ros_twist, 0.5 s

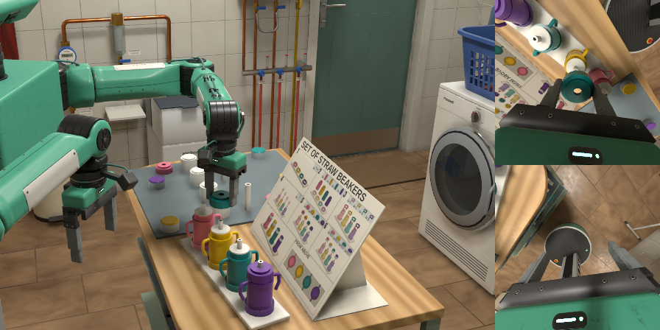R 362 -269 269, 0 0 -100, -21 -98 0, 110. L 553 77 193, -1 0 -100, -89 45 1, 56. Base. Camera 736 -1224 873, -8 91 -41, 99 10 2

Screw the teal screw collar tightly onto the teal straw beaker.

right_twist: {linear: {x: 0.000, y: -0.002, z: 0.000}, angular: {x: 0.00, y: 0.00, z: 0.00}}
right_gripper: {position: 0.110}
left_twist: {linear: {x: 0.095, y: -0.166, z: -0.010}, angular: {x: 0.00, y: 0.01, z: 0.85}}
left_gripper: {position: 0.046}
cmd_vel: {linear: {x: 0.000, y: 0.000}, angular: {z: 0.000}}
